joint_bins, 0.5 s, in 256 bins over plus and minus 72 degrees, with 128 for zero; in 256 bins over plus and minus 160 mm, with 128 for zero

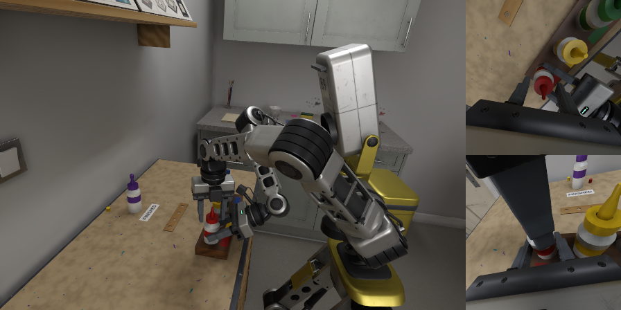R joints 116 -6 -117 121 -133 89 -46, 414 51 952, 88 5 -47, 6 -100 0, 42. L joints 138 12 -130 97 -41 67 163, 416 50 1006, 0 0 -100, -96 -29 0, 51. Torso joints 350. Base. Camera 362 685 1481, 1 -91 -40, -100 -4 6

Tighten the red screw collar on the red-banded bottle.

128 128 128 128 128 128 128 90 127 129 129 128 126 129 122 70 128 128 128 128
